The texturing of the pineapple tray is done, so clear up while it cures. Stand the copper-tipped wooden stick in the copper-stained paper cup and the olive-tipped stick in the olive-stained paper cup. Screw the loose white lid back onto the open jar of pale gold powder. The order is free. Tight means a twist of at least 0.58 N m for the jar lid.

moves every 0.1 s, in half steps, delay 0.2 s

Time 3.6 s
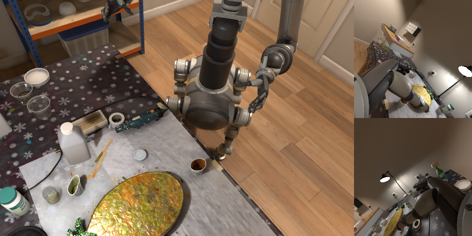C552 R453652492537508407408492463081t513490603i518589604m503590605r489590602l476588586e442578546 L565658399408511462462501592081t513510603i518411604m503411605r489410602l476412586e635682499

hold
R506502494496494506500
R515504483487484513500
R522508471481472523500t500501500i500499500m500499500r500499500
R528510462474464528500r500499500
R535510458470458532500t500504501i500498501m500498500l500499500
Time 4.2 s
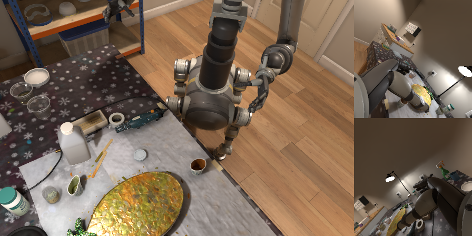C552 R455652489543505410412483456081t513490603i518589604m503590605r489590602l476588586e441580545 L565658399408511462462501592081t513510603i518411604m503411605r489410602l476412586e635682499

R539512456470458534500t500502501m500497500r500497500l500498501
R537512456468458536500t500500501i500499500m500499500r500499500l500499500
R535512456466458536500t500500501i500499500m500499500r500499500l500498501
R535512458464460536500t500499500
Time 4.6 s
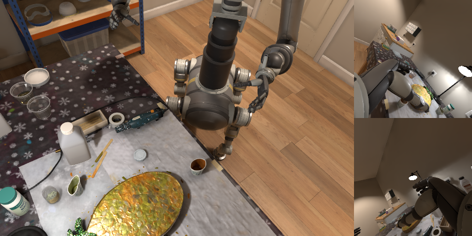C552 R463654481568501426435453440081t513492604i518587605m503587605r490587602l476586586e438591541 L565658399408511462462501592081t513510603i518411604m503411605r489410602l476412586e635682499

R533512460462462534500t500501500m500499500r500499500
R530512462458464531500t500499500
R530512464458466531500t500501500i500499500m500499500r500499500l500499501
R528514464456466531500i500500501
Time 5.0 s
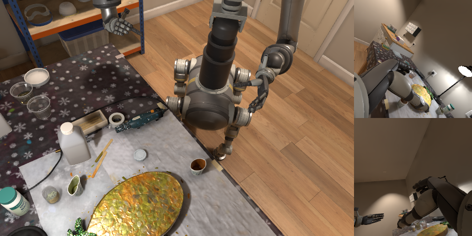C552 R471657473586503449469424443081t513492604i518586605m503586605r490587602l476585587e436602534 L565658399408511462462501592081t513510603i518411604m503411605r489410602l476412586e635682499

R526514466454466529500i500499500
R526514466454468529500l500501500
R524514465452468527500t500501500m500499500r500499500
R520514465452466525500
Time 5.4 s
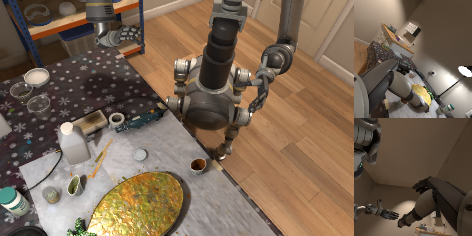C552 R478660466595509470500405469080t513493604i518585605m503586605r490586602l476584588e436613525 L565658399408511462462501592081t513510603i518411604m503411605r489410602l476412586e635682499

R518514463452466525500m500499500l500501500
R516514463450468523500
R514516463449466521500t500501500i500499500m500499500r500499500e514524431
R512516461449466521500
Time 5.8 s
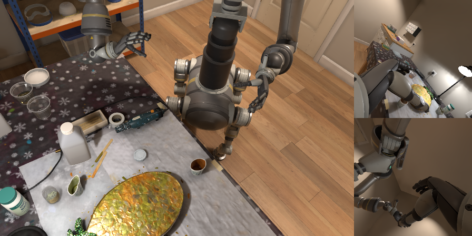C552 R482664459597520488521403507078t513494604i518585605m503585605r490585602l476584588e437621514 L565658399408511462462501592081t513510603i518411604m503411605r489410602l476412586e635682499

R511516459451466521500m500499500l500499500
R508514460453468517500
R506512462455468515500
R504512462459470513500i500499500m500499500r500499500e522484429 L500500498
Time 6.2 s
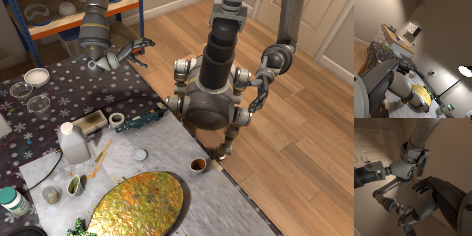C552 R485668450594534504527419552076t513495604i518584605m503584605r490584602l476583588e442626496 L565658399408511462462501592081t513510603i518411604m503411605r489410602l476412586e635683499

R504510468467474512500e521454423 L501496488500502498500
R502504472473478510500e521442427 L501490480498502498500
R500504474475480508500e522452439 L501490478498504498500
R500506470471478510500t500501500r500499500e524462441 L500488472498504496500
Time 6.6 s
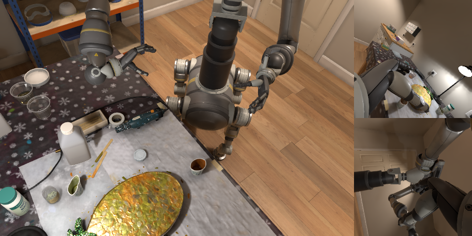C552 R485670444590543511521436574075t513495604i518583605m503583605r490584602l476583588e446623485 L565658397408512463463501593081t513510603i518411604m503411605r489410602l476412586e635682498

R499506458465470514500e534462436 L501478458496506494500
R499504446457462515500i500499500m500499500e540468436 L501472446494508494500
R498502440455456517500e544474443 L502470438494510494500
R496502438457456517500t500501500m500499500r500499500e543476449 L502470438496510494500
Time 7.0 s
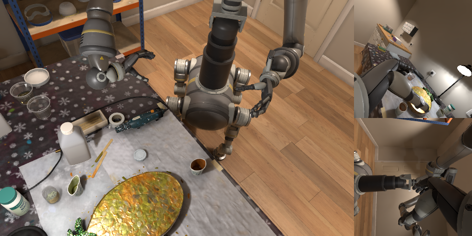C552 R485671437583553517509457590074t513496604i518583605m503583605r490583602l476583588e451613472 L565654390407514466466504594081t513510603i518411604m503411605r489410602l476412586e638680489

R496496436457456517500m500499500 L502470440497508492500
R496494434459454517500i500499500m500499500r500499500 L502472440495508492500
R496488432461452520500m500499500 L500468438494510494500
R496484430463452522500t500501500m500499500r500499500 L500470440494510494500
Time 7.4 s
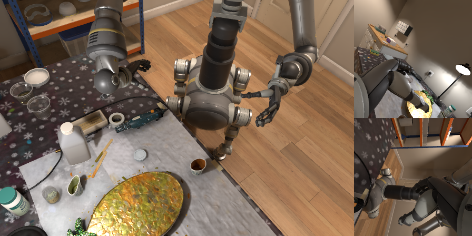C552 R484672423569569522481488597072t513497604i518582605m503582605r490582602l476583588e460608460 L565648377406518472473509596081t513510603i518411604m503411605r489410602l476412586e645672472

R497478426462452524500 L502470440495508492500
R497474426464452524500i500499500m500499500r500499500 L502470440495508492500
R497468426468452526500m500499500 L502470440496508494500
R499464424470452530500t499501500m500499500r500499500l500500501 L502472444496508494500
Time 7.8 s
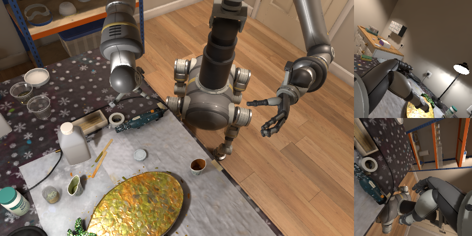C552 R482668408549585522448508585070t513498604i518581605m503581605r490581602l476583588e470601452 L565642364405522477480514597081t513510603i518411604m503411605r489410602l476412586e649660457

R501458422470452532500m500499500e550456475 L501476452496508494500
R501456422472454532500t500501500i500499500m500499500r500499500l500499501e549458481 L502482464496504496500
R499456426474456530500m500499500l500496502 L501492482498502498500
R498464436476460527500t500501500m500499500r500499500
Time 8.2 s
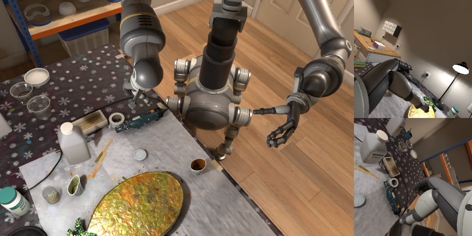C552 R481660391522597514420510559068t512499604i517580605m503580605r490580602l476584588e480593447 L566636353405525482487518597081t513510603i518411604m503411605r489410602l476412586e652645445

R499470450481468521500e514484497 L500500500
R500480466487478515500e504496498
R499490482494490508500 Le502498500
hold
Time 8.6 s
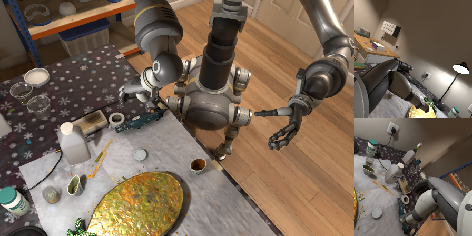C552 R480653378502600502406501534067t513500604i517579605m503579605r490580602l476580590e487587444 L566636352405526483487518597081t513510603i518411604m503411605r489410602l476412586e652642443

hold
hold
hold
R500502500
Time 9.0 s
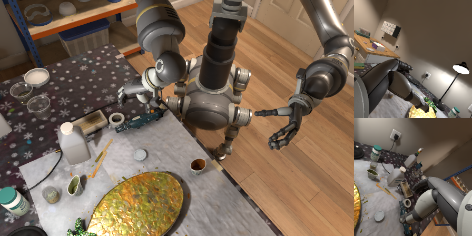C552 R480652377500600500405500532067t513500604i517579605m503579605r490580602l476580590e487588444 L566636352405526483487519597081t513510603i518411604m503411605r489410602l476412586e652641443

R500508500 L500506500
R500518500e486518497 L498518500e496528500
R500532498e476530493 L498534498502500500500e494554498
R498546498502500500500e469538488 L498548496e494572496
R498550496502500500500e467542486 L500550494502500500500e494576496
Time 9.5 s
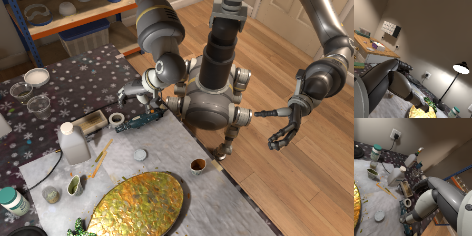C552 R480654377500600500405500532067t513500604i517579605m503579605r490580602l476580590e486589444 L566637352405526483487519597081t513510603i518411604m503411605r489410602l476412586e652643443

R500556500e467550484 L500556500e494578496
R500554500502500500500e467546484 L500554500e496574496
R500552498e467544484 L498552498502500500500e496572494
R500546498e465544484 L500548498e497570492
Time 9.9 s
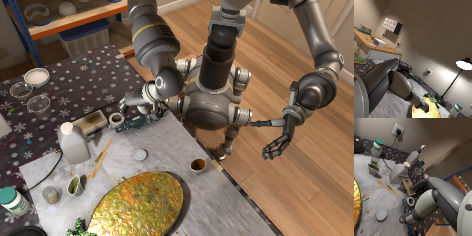C552 R480666376500600502405499532067t513500604i517579605m503579605r490580602l476580590e480599441 L566649351405526483487517598081t513510603i518411604m503411605r489410602l476412586e651659442

R500544500e465544484 L500546500e498570494
R500540500e465542484 L500540500e499566492
R500542500502500498500e467546484 L500542500e499566492
R500542500e467546484 L500540500500500500500e499564492
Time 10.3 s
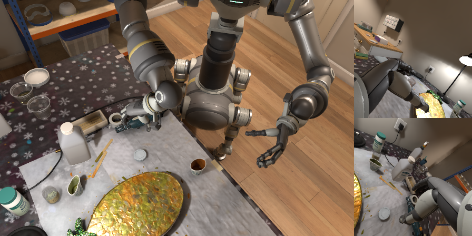C552 R480676376500600502405499532067t513500604i517579605m503579605r490580602l476580590e472609437 L565660351405526483487516598081t513510603i518411604m503411605r489410602l476412586e650674441

R500542500e467548484 L500542500e497566492
R500542500e467550484 L500540500e497566492
R500540500e467552484 L500540500e497564490
R500538500e469552484 L500538500e497562490
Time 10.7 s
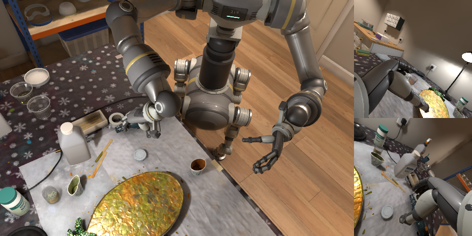C552 R480685376501600503405500532067t513500604i517579605m503579605r490580602l476580590e465619433 L566669351405527483487516598081t513510603i518411604m503411605r489410602l476412586e650688439

R500538500e469556484 L500538502e497562492
R500538502e471558484 L500538502e495562492
R500538502e471558486 L500536500e495562492
R500536500498500502500e473560486 L500534502498500500500e495560492
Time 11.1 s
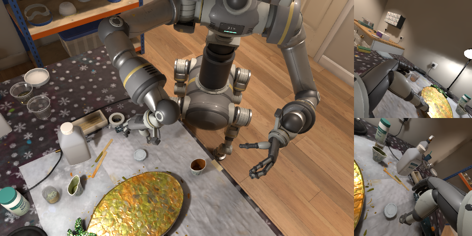C552 R480694376501600503405500532067t513500604i517579605m503579605r490580602l476580590e459630430 L566678351405527483487516598081t513510603i518411604m503411605r489410602l476412586e649702438

R500532500e475560486 L500532502e495560492
R500530502498500500500e477554489 L500530502498500500500e493560492
R500526502498500500500e479542489 L500524502e491558489
R502516502498500500500e485528489 L500514502498500502500e491550487
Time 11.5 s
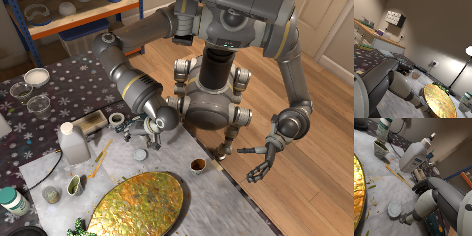C552 R480702376500600502405499531067t513500604i517579605m503579605r490580602l476580590e453643427 L566685351405527483487516598081t513510603i518411604m503411605r489410602l476412586e648715436

R502504500498500500500 L500504502496500502500e491530491
R500496500 L500496502e494512498
Le496500502
hold
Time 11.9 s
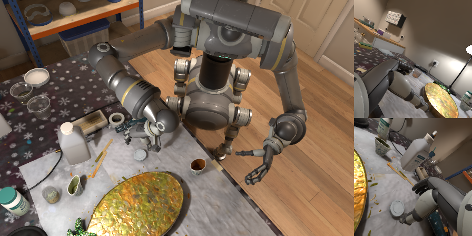C552 R480705376500600501405500531067t513500604i517579605m503579605r490580602l476580590e449649425 L566689351405526483487518598081t513510603i518411604m503411605r489410602l476412586e646725434

hold
hold
R502518502500492500500t500502500i500498500m500498500r500498500l500499500e502496498
R502538502500486500500t500503500i500497500e502490498
